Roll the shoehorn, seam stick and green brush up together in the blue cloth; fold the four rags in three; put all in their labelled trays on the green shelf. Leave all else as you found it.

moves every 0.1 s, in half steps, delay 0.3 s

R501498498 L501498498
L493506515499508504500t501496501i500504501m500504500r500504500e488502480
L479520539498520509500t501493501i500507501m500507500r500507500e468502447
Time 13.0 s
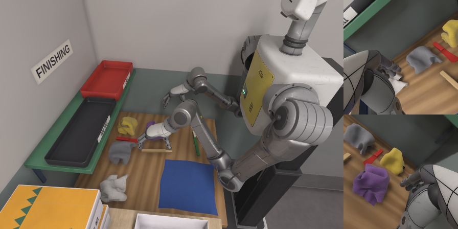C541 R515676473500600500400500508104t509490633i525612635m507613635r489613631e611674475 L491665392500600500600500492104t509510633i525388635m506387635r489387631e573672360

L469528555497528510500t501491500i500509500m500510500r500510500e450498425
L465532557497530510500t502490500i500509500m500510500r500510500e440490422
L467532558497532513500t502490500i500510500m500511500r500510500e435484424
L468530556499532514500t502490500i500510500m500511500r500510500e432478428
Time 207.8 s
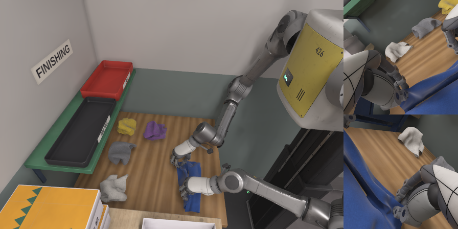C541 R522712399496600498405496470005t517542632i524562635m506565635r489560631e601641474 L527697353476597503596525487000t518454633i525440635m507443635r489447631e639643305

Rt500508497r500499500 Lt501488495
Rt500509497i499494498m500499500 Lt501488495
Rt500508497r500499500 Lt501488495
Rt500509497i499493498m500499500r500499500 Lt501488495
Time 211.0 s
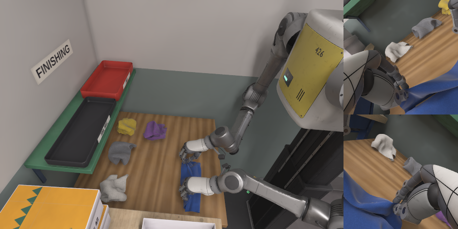C541 R529701397476597500403476501000t518546633i525560635m507559634r489554631e621646465 L527697353476597503596525487000t518454633i525440635m507443635r489447631e639643305

Rt501513495 Lt501488495
Rt501513495 Lt501488495
Rt501512495 Lt501488495
Rt501512495 Lt501488495
Rt501513495 Lt501488495
Rt501513495 Lt501488495
Rt501513495 Lt501488495
Rt501513495 Lt501488495
Rt501513495 Lt501488495
Rt501513495 Lt501488495
Rt501513495 Lt501488495
Rt501513495 Lt501488495
Rt501513495 Lt501488495
Rt501513495 Lt501488495
Rt501512495 Lt501488495
Rt501512495 Lt501488495
Rt501513495 Lt501488495
Rt501513495 Lt501488495
Rt501513495 Lt501488495
Rt501513495 Lt501488495
Rt501513495 Lt501488495
Rt501513495 Lt501488495
Rt501513495 Lt501488495
Rt501513495 Lt501488495
Rt501512495 Lt501488495
Rt501512495 Lt501488495
Rt501513495 Lt501488495
Rt501513495 Lt501488495
Rt501513495 Lt501488495
Rt501513495 Lt501488495
Rt501513495 Lt501488495
Rt501513495 Lt501488495
Rt501513495 Lt501488495
Rt501513495 Lt501488495
Rt501512495 Lt501488495
Rt501512495 Lt501488495
Rt501513495 Lt501488495
Rt501513495 Lt501488495
Rt501513495 Lt501488495
Rt501513495 Lt501488495
Rt501513495 Lt501488495
Rt501513495 Lt501488495
Rt501513495 Lt501488495
Rt501513495 Lt501488495
Rt501512495 Lt501488495
Rt501512495 Lt501488495
Rt501513495 Lt501488495
Rt501513495 Lt501488495
Rt501513495 Lt501488495
Rt501513495 Lt501488495
Rt501513495 Lt501488495
Rt501513495 Lt501488495
Rt501513495 Lt501488495
Rt501513495 Lt501488495
Rt501512495 Lt501488495
Rt501512495 Lt501488495
Rt501513495 Lt501488495
Rt501513495 Lt501488495
Rt501513495 Lt501488495
Rt501513495 Lt501488495
Rt501513495 Lt501488495
Rt501513495 Lt501488495
Rt501513495 Lt501488495
Rt501513495 Lt501488495
Rt501512495 Lt501488495
Rt501512495 Lt501488495
Rt501513495 Lt501488495
Rt501513495 Lt501488495
Rt501513495 Lt501488495
Rt501513495 Lt501488495
Rt501513495 Lt501488495
Rt501513495 Lt501488495
Rt501513495 Lt501488495
Rt501513495 Lt501488495
Rt501512495 Lt501488495
Rt501512495 Lt501488495
Rt501513495 Lt501488495
Rt501513495 Lt501488495
Rt501513495 Lt501488495
Rt501513495 Lt501488495
Rt501513495 Lt501488495
Rt501513495 Lt501488495
Rt501513495 Lt501488495
Rt501513495 Lt501488495
R507498501499502504500t501512495 L506498499500500503500t501488495
R512496501501502508500t501512495 L511500499501500508500t501488495
R514496501501502511500t501513495 L515500497501498511500t501488495
R516496500500500513500t501513495 L518500496501500511500t501488495e531492509
R516498500500502513500t501513495 L517500498501500511500t501488495e525492504
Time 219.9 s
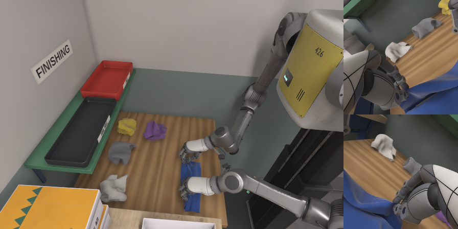C541 R529701397475597500403475501000t518546633i525560635m507559634r489554631e621646465 L527697353475597503596525487000t518454633i525440635m507443635r489447631e639643305

R514500501500502510500t501512495 L515502497501500511500t501488495e525492507
R513498500500502510500t501512495 L512502497503500512500t501488495e529494515
R514498501501502511500t501513495 L514502498503500512500t501488495e529494521
R514500501500502513500t501513495 L514500498502500514500t501488495e532492528
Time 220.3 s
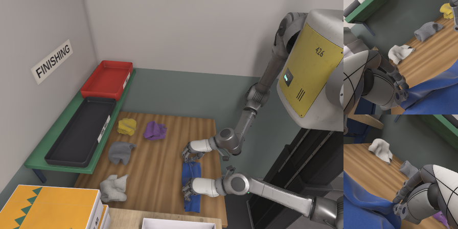C541 R531701398468595501405468502000t518546633i525560635m507559634r489554631e625646465 L530697353469595504594532488000t518454633i525440635m507443635r489447631e645641308

R514500501499500512500t501513495 L517502498501500511500t501488495e531492535
R514500501500500510500t501512495 L514500498501500511500t501488495e528492532
R516500500501502511500t501512495 L514502498501500511500t501488496e524492521
R514500498501502511500t501513495 L516508500503500510500t501488496e508494483
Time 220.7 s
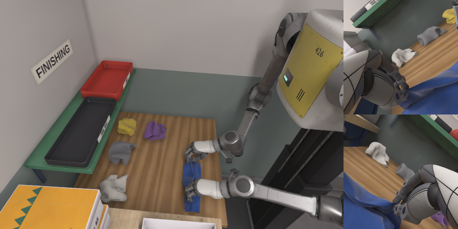C541 R534700398459591502409459503000t518546633i525560635m507559634r489554631e628646465 L532698352459591505590541488000t518454633i525440635m507443635r489447631e651640312

R514500498500500513500t501513495 L517508498503502510500t501488495e490496439
R513502500501500511500t501513495 L512504497503502512500t501488495
R511504499500500510500t501512495 L512504497503502512500t501488495i498510496
R511504499500500510500t501512495 L512504497501500511500t501488495
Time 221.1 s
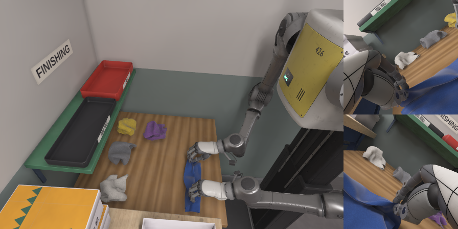C541 R536700398452588502412452504000t518546633i525560635m507559634r489554631e629645466 L535699352453588505587548489000t518454633i525440635m507442635r489447631e656638315

R513504500499500512500t501512495 L513504500501500511500t501488495
R514504501500500513500t501512495 L514506501503500510500t501488495
R514506501501500511500t501513495 L513506500503500510500t501488495
R513506500501500511500t501513495 L512506497501500511500t501488495
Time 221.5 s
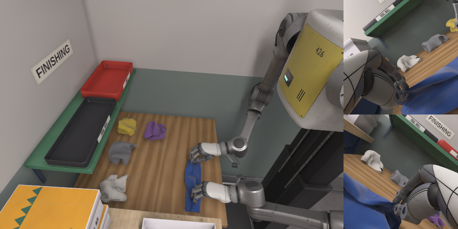C541 R538701397445584503416445504000t518546633i525560635m507559634r489554631e630645466 L537699351445583507583555489000t518454633i525440635m507442635r489447631e651637300

R513506500500500510500t501512495 L512508497501502511500t501488495
R513506500500500510500t501512495 L511508499501502511500t501488495
R513506500501500511500t501512495 L513508500501500511500t501488495
R513506500501500511500t501512495 L514508501503500510500t501488495
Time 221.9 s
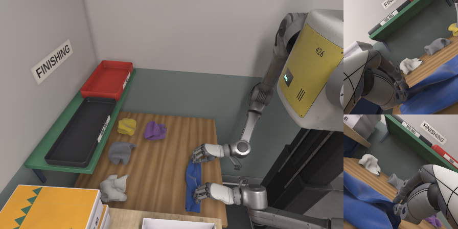C541 R541702398439579503421439504000t518546633i525560635m507559634r489554631e630645466 L539700351440580508579561490000t518454633i525440635m507442635r489447631e647637294

R516506500500500510500t501512495 L513508500503500510500t501488495
R516506500501500508500t501512495 L511508499501500508500t501488495
R516508500501500508500t501512496 L511508499500500510500t501488495
R514508498501500508500t501512496 L513510500500500510500t501488495
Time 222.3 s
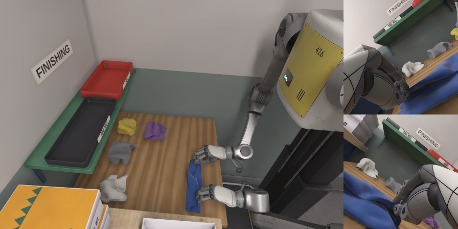C541 R543703397432573503427432503000t518546633i525560635m507559634r489554631e629646466 L542702351433574509573568491000t518454633i525440635m507442635r489447631e644637290

R514508498500500510500t501513495 L513510500501500508500t501488495
R511506499t501512495 L507508501501500506500t501488495
Rt501512495 L504504501t501488495
R502500501t501512495 Lt501488495
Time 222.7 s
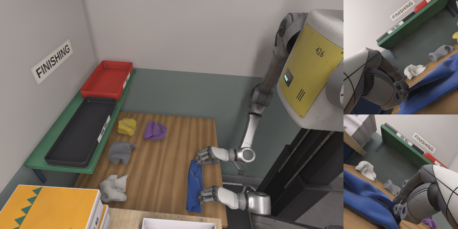C541 R546705397427569503431427503000t518546633i525560635m507559635r489554631e629646464 L544704351428569509568573491000t518454633i525440635m507442635r489447631e642637290

Rt501512495 L502498501t501488495
Rt501512495 Lt501488495
Rt501512495 Lt501488495
Rt501512495 Lt501488495
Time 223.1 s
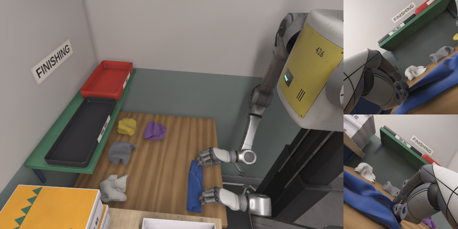C541 R547705397426567503433426503000t518546633i525560635m507559635r489554631e629646463 L545705351426567510566575491000t518454633i525440635m507442635r489447631e641638290

Rt501512495 Lt501488495
Rt501512495 Lt501488495
Rt501512495 Lt501488495
Rt501512495 Lt501488495
Rt501512495 Lt501488495
Rt501512495 Lt501488495
Rt501512495 Lt501488495
Rt501512495 Lt501488495
Rt501512495 Lt501488495
Rt501512495 Lt501488495
Rt501512495 Lt501488495
Rt501512495 Lt501488495
Rt501512495 Lt501488495
Rt501512495 Lt501488495
Rt501512495 Lt501488495
Rt501512495 Lt501488495
Rt501512495 Lt501488495
Rt501512495 Lt501488495
Rt501512495 Lt501488495
Rt501512495 Lt501488495
Rt501512495 Lt501488495
Rt501512495 Lt501488495
Rt501512495 Lt501488495
Rt501512495 Lt501488495
Rt501512495 Lt501488495
Rt501512495 Lt501488495
Rt501512495 Lt501488495
Rt501512495 Lt501488495
Rt501512495 Lt501488495
Rt501512495 Lt501488495
Rt501512496 Lt501488495
Rt501512496 Lt501488495
Rt501512495 Lt501488495
Rt501512495 Lt501488495
Rt501512495 Lt501488495
Rt501512495 Lt501488495
Rt501512495 Lt501488495
Rt501512495 Lt501488495
Rt501512495 Lt501488495
Rt501512495 Lt501488495
Rt501512495 Lt501488495
Rt501512495 Lt501488495
Rt501512495 Lt501488495
Rt501512495 Lt501488495
Rt501512495 Lt501488495
Rt501512495 Lt501488495
Rt501512495 Lt501488495
Rt501512495 Lt501488495
Rt501512495 Lt501488495
Rt501512495 Lt501488495
Rt501512495 Lt501488495
Rt501512495 Lt501488495
Rt501512495 Lt501488495
Rt501512495 Lt501488495
Rt501512495 Lt501488495
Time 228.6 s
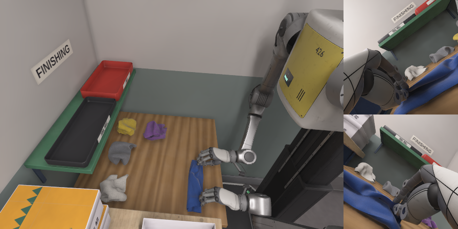C541 R547705397426567503433426503000t518546633i525560635m507559635r489554631e629646463 L545705351426567510566574491000t518454633i525440635m507443635r489447631e641638290

Rt501512495 Lt501488495
Rt501512495 Lt501488495
Rt501512495 Lt501488495
Rt501512495 Lt501488495
Rt501512495 Lt501488495
Rt501512495 Lt501488495
Rt501512495 Lt501488495
Rt501512495 Lt501488495
Rt501512495 Lt501488495
Rt501512496 Lt501488495
Rt501512496 Lt501488495
Rt501512495 Lt501488495
Rt501512495 Lt501488495
Rt501512495 Lt501488495
Rt501512495 Lt501488495
Rt501512495 Lt501488495
Rt501512495 Lt501488495
R503500502t501512495 L503502500t501488495
R506504502t501512495 L507504498t501488495
R508504503t501512495 L508504496t501488495
R509504502t501512495 L508504496t501488495
R510504503t501512495 L508504496t501488495
R509504502t501512495 L510504497t501488495
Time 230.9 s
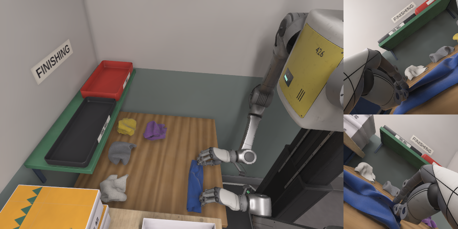C541 R547706397426567503433426503000t518546633i525560635m507559635r489554631e629646463 L545706351426567510566574491000t518454633i525440635m507443635r489447631e641638290

R508504503t501512495 L510504497t501488495
R508502503t501512495 L507504498t501488495
Rt501512495 L504502498t501488495
R502500501t501512495 Lt501488495
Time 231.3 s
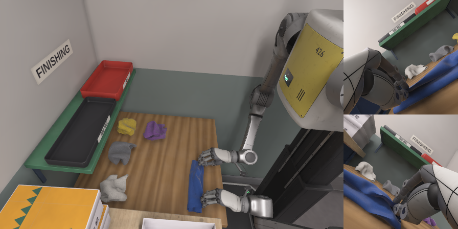C541 R549707397426567503433426503000t518546633i525560635m507559635r489554631e630646463 L547707350426567510566574491000t518454633i525440635m507443635r489447631e641637290

Rt501512495 Lt501488495
Rt501512495 Lt501488495
Rt501512495 Lt501488495
Rt501512495 Lt501488495
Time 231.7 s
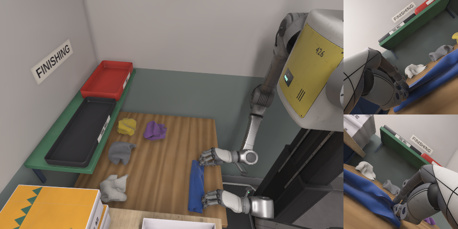C541 R550707398426567503433426503000t518546633i525560635m507559635r489554631e630646463 L548707349426567510566575491000t518454633i525440635m507443635r489447631e641637290

Rt501512495 Lt501488495
Rt501512495 Lt501488495
Rt501512495 Lt501488495
Rt501512495 Lt501488495
Rt501512495 Lt501488495
Rt501512495 Lt501488495
Rt501512495 Lt501488495
Rt501512495 Lt501488495
Rt501512495 Lt501488495
Rt501512495 Lt501488495
Rt501512495 Lt501488495
Rt501512495 Lt501488495
Rt501512495 Lt501488495
Rt501512495 Lt501488495
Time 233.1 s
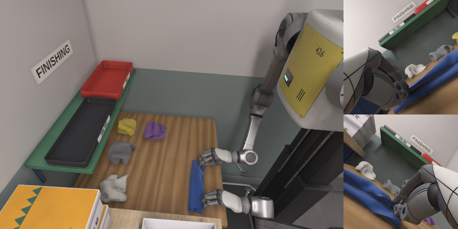C541 R550707398426567503433426503000t518546633i525560635m507559635r489554631e630646463 L548707349426567510566574491000t518454633i525440635m507443635r489447631e641637290

Rt501511496i499490497r500501500 Lt501489496i499509497r500499500
R502498501t500503498i499497498m500501499r500506500 L502498501t499497499i499503499m500499500r500494500
Rt498492501i500505500m500507501r500512500 Lt498508501i500495500m500492501r500491500
Rt498487501i500509500m500510501r500512500 Lt498513502i500491500m500489501r500487500
Rt498487502i500509501r500509500 Lt498514501i500491500r500490500
Rt499493501 Lt499507501i500495500
Ri500501500
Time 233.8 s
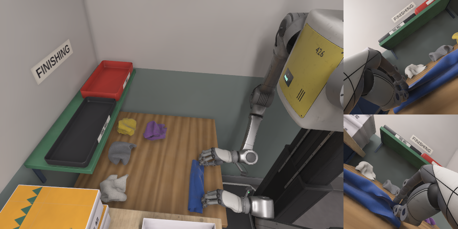C541 R550707398426567503433426503004t517542633i525562635m507563635r489563631e630646463 L548707349426567510566574491003t517458633i525438635m507438635r489439631e641637290

Lr500499500
R503498500 L503498500
R503496500 L503496500
R504494501 L503494500
R504494501 L504492501
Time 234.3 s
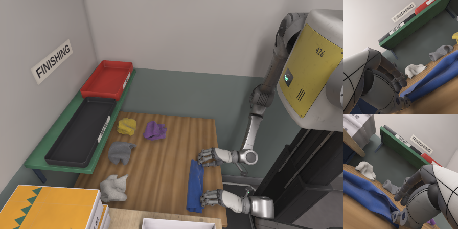C541 R550707398426567503433426503020t516533634i525569635m507569635r489569631e630646463 L548707349426567510566574491020t516468635i525431635m507431636r489431631e641637290

R506490499t500497500i500503500m500503500r500503500 L507490501t500502500i500498501m500498500r500498500
R507486501500500497500t499494500i500506500m500506500r500506500 L508486499500500497500t499506500i500494501m500494500r500494500
R512482501499500494500t499491500i500509500m500509500r500509500 L510482500499500494500t499509500i500492500m500491500r500491500
R514478501499500494500t498490500i500510500m500510500r500510500 L513476500499500494500t498510500i500490500m500490500r500490500
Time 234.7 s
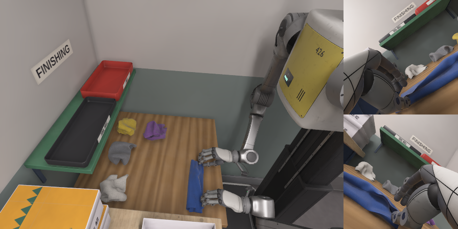C541 R551706398426567503433426503020t516532634i525568635m507569635r489569631e631646464 L548706349426567510566574491020t516468635i525431635m507431636r489431631e642637289

R516476500499500494500t499491500i500509500m500509500r500509500 L516474500499500494500t499509500i500491500m500491500r500491500
R511474499499500494500 L513476500499500494500i500494500r500494500
R508478499501500493500t500501500i500499500m500499500r500499500 L507478501499500494500t500498500i500502500m500502500r500502500
R503484500500500490500t500499500i500501500m500501500r500501500 L503484500497500490500t500500499i500500499m499500500r500501500
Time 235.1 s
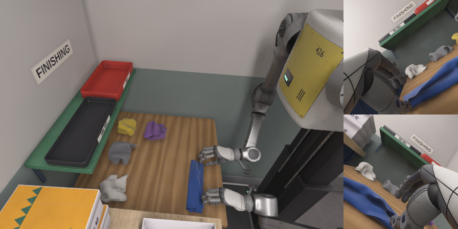C541 R552704398428569503431428503035t514525634i525576635m507576635r489577631e634645466 L550704349428569509568573491034t514475635i525424636m507424636r489423631e646635288

R497486500500498487500t499495500i500505500m500505500r500505500 L499486502497502488500t499504500i500496500m500496500r500496500
R496486502500498487500t499491500i500509500m500509500r500509500 L496486502498502486500t499508500i500491500m500491500r500491500e525492507
R496486499500498487500t498490500i500510500m500509500r500510500 L494486501498502486500t498510500i500490500m500490500r500489500
R496486499498500486500r500506500 L494486501498502486500t499508500i500492500m500492500r500492500
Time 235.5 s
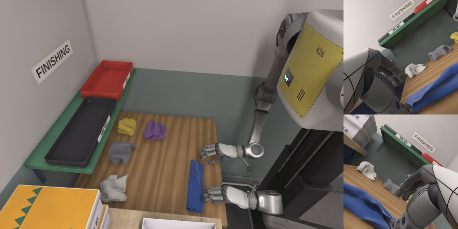C541 R554699397432574503427432503046t513520634i525582635m507582635r489582631e637644469 L552699349432573509573568490044t514479634i525419636m507419636r489419631e651632286

R493488499498500486500 L493488502498502486500
R493488499500500487500 L492488501497500488500
R491488498500498487500 L492488501497500488500
R491490498498498486500 L490488503498502486500
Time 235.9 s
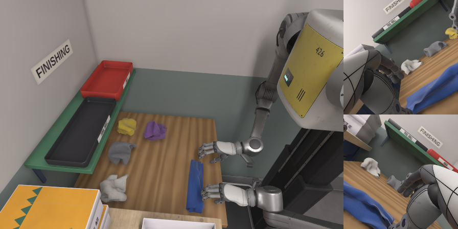C541 R554696397440580502420440503068t512509634i525593635m507592635r489594631e640643470 L552697349441580509579560488066t512490634i525408636m507408636r489407631e656631288

R488490499498500486500 L490490503498502486500
R488490499500500487500 L490492503497502485500e542504602
R490492497501498486500 L486486499497500490500e535504607
R488494499498498486500 L482484496496498492500e514504572
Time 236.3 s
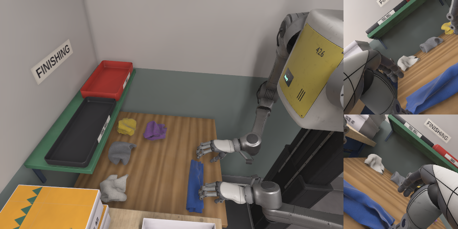C541 R552695397448585501415447502070t512508634i525594635m507593635r489594631e641643470 L550695349448585508584552486070t512492634i525406636m507406636r489406631e662631296

R488494499498500486500 L486492502497500488500e491508521
R488496496501500486500 L491502508498502483500e472512471
R488496496501498486500 L491502505495502483500e459514439
R487498497501498486500 L489500501495502483500e449512429
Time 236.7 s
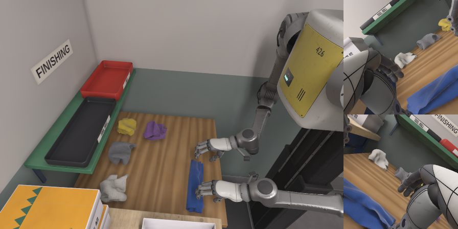C541 R550693396458591500409458501070t512508634i525594635m507593635r489594631e641644468 L547692349457590507589544485070t512492634i525406636m507406636r489406631e668632314

R487496497500498484500 L488498503495504483500
R487498497500498484500 L485498503495504483500
R486498499500496484500 L485498503495504483500
R486498499501496486500 L485498503497502485500
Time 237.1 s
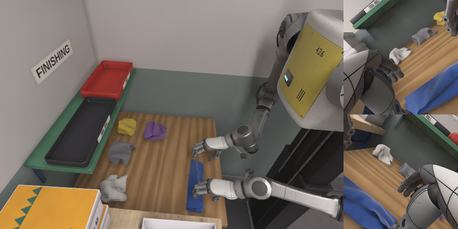C541 R548693396468595500405468500070t512508634i525594635m507593635r489594631e639644466 L545693350468594506593533483070t512492634i525406636m507406636r489406631e660634304

R484496498501496486500 L485498503497502485500
R484496498501498483500 L482496504497504485500
R484498498501498483500 L481496505495504483500
R482498496500498484500 L481498505495504483500
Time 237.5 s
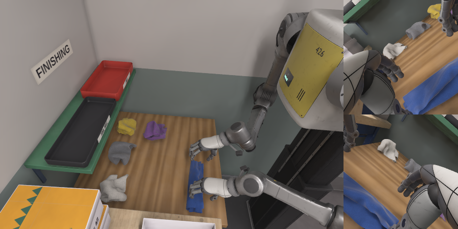C541 R545693395478597500403478498070t512508634i525594635m507593635r489594631e634645465 L543693350478597504595523480070t512492634i525406636m507406636r489406631e649637295

R482498496500496484500 L481498505497504485500
R481496498500496484500 L481498505497504485500
R486496499500498487500 L483496505497502488500
R493498499501498493500 L492496504
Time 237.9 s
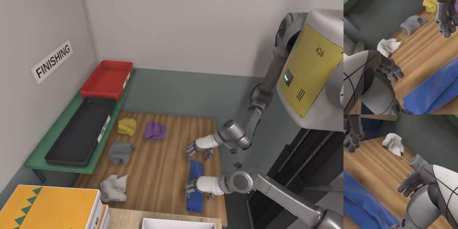C541 R542693395489599500401489497070t512508634i525594635m507593635r489594631e628646463 L539693351489599502597511477070t512492634i525406636m507406636r489406631e637639291

L500496503500500497500
R504498501
hold
hold
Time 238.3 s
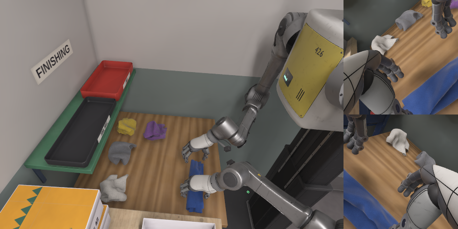C541 R539693394500600500400500494070t512508634i525594635m507593635r489594631e623646462 L536693352499600500597501475070t512492634i525406636m507406636r489406631e629640290

R499508492501500496500 L503510505498500496500
R499516482501498493500 L509518512498500493500
R502520478502498491500 L512522514497500490500
R505520481500498490500 L513522513497500490500
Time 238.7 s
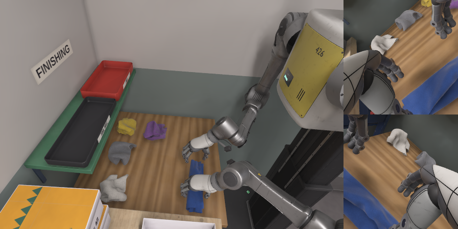C541 R539693394500600500400500494070t512508634i525594635m507593635r489594631e623646462 L536693352500600500597500475070t512492634i525406636m507406636r489406631e629640290

R505518484500498490500 L514520511497500490500e488504506
R504518488499498492500 L514518508497500490500
R505518491499498492500 L511516506497500490500
R505518494501498493500 L509516505498500493500
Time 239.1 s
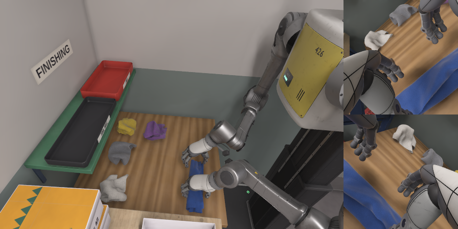C541 R539697390505600501400505493070t512508634i525594635m507593635r489594631e620647458 L538697354505600499597495475070t512492634i525406636m507406636r489406631e627641293

R508518496502498494500 L510516503498500496500
R511518499e498500503 L513516500
R513516500 L513512500
R514512501 L513508500
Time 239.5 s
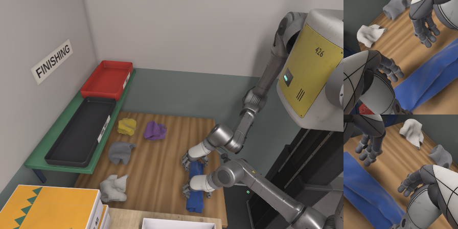C541 R540701388512599501401512491070t512508634i525594635m507593635r489594631e618647455 L540701355512599497596487475070t512492634i525406636m507406636r489406631e625642294

R516506500 L514504501
R518500499 L518500499
R521496499 L520496498
R524496499 L521496499
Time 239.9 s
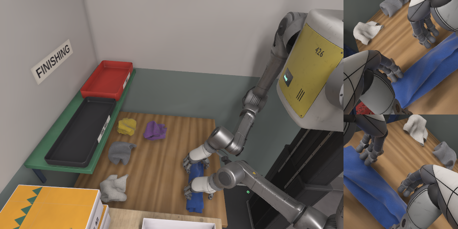C541 R542704387514599502401514491070t512508634i525594635m507593635r489594631e618647456 L542704355513599496596486475070t512492634i525406636m507406636r489406631e627642294

R524496499 L520496500
R524494499 L521496499
R521494499 L520498498
R523496500 L521498499
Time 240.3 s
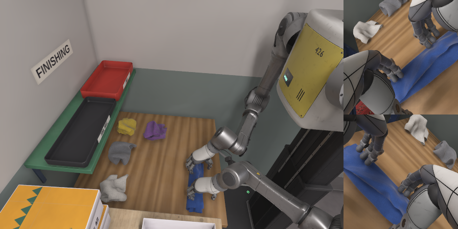C541 R547705387514599502401514491070t512508634i525594635m507593635r489594631e622647456 L546704355513599497596487475070t512492634i525406636m507406636r489406631e630641294

R523500500 L520498500
R521502499 L521500499
R521504499 L518504499
R521506499 L518506499
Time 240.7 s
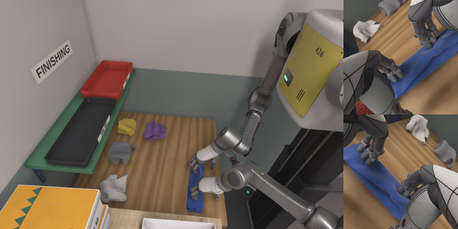C541 R551704387514599501401514491070t512508634i525594635m507593635r489594631e625647456 L550704355513599497596487475070t512492634i525406636m507406636r489406631e634640293

hold
R506502499500500500500m499501500
hold
hold
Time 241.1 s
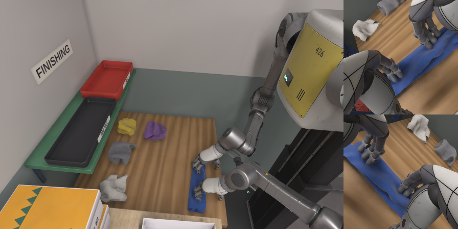C541 R555704386513599501401514491070t512508634i525594635m507593635r489594631e629647456 L554704354513599497596487475070t512492634i525406636m507406636r489406631e637639293

hold
hold
hold
hold
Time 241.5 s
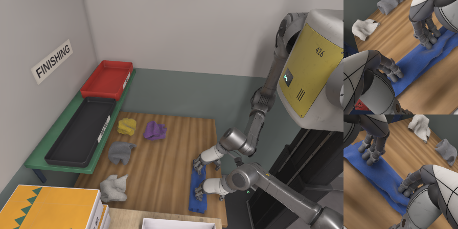C541 R556705386513599501401513490070t512508634i525594635m506593635r489594631e629647456 L554705354513599497596487475070t512492634i525406636m507406636r489406631e638639293

hold
Rm500501501
hold
hold
Rm501502500
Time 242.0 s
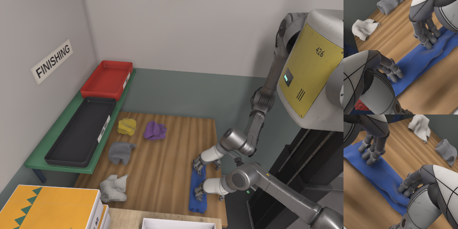C541 R556705386513599501401513490070t512508634i525594635m506593635r489594631e629647456 L554705354513599497596487475070t512492634i525406636m507406636r489406631e637639293

hold
hold
R502500501
R504502501m500501500 L503500500
R509504502 L506504499
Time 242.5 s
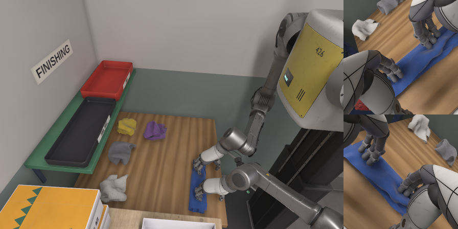C541 R556705386513599501401513490070t512508634i525594635m507594635r489594631e629647456 L554705354513599497596487475070t512492634i525406636m507406636r489406631e637639293

R513506500 L507506501
R516506500e503500505 L510506500
R518508499m499501500 L512506501
R517508501 L513508500
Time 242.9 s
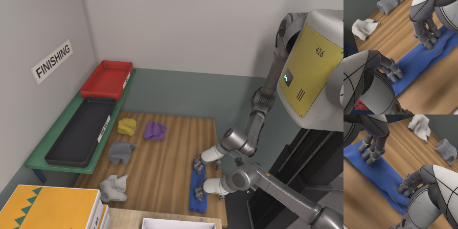C541 R556705386513599501401513491070t512508634i525594635m507594635r489594631e630647457 L555705354513599497596487475070t512492634i525406636m507406636r489406631e638639293

R517508498 L516508500
R517508498m500499500 L518508499
R517506498 L521510499i500501500
R517506498 L521512499m500501500
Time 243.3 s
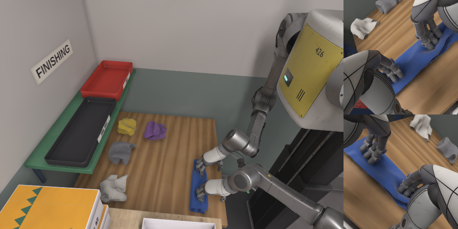C541 R559707386514599501401514490071t512508634i525594635m506595635r489594631e631647458 L556707354513599497596487475070t512492634i525406636m507406636r489406631e640639293

R518506499 L522514497i500502500
R518506499 L522514497e507496495
R518504499 L521510499
R520502498 L518506499
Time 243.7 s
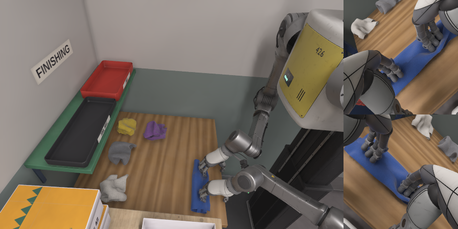C541 R563708386513599501401513490070t512508634i525594635m506594635r489594631e634647458 L559707354511599497596488475070t512492634i525405635m507406635r489406631e643638293

R521502499 L521502499m500499500
R523502500 L521500499
R518502499 L520500500i500499500
R510500500
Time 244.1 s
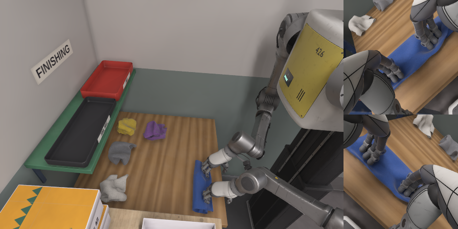C541 R566709385513599501401513490070t512508634i525594635m506594635r489594631e637646458 L564710353513599497596487475069t512492634i525407635m507407635r489406631e645637292

hold
L500500500
R500500500
hold
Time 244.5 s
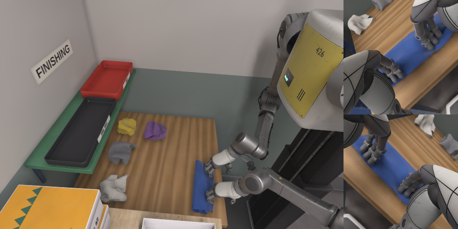C541 R570710385513599501401513490070t512508634i525594635m506594635r489594631e639646458 L567710353513599497596487475069t512492634i525407635m507406635r489406631e648636292

hold
hold
hold
hold
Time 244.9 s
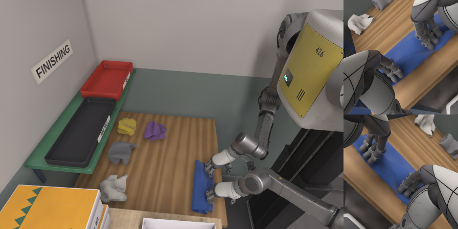C541 R570710385513599501401514490070t512508634i525594635m506594635r489594631e639646458 L567710353513599497596487475069t512492634i525406635m507406635r489406631e648636292

hold
hold
hold
hold
